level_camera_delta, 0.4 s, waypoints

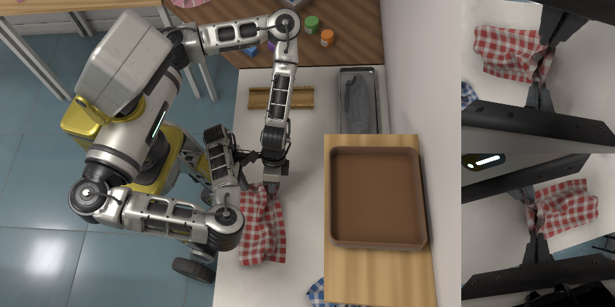R -160 1144 486, 22 92 -31, -10 -30 -95, 3. L -77 1153 477, -12 95 -29, 10 30 95, 2. Base. Camera 1222, -15 88 46, 98 17 0

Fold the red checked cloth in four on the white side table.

R503520524503500500501 L501520524502500500498 B500500500
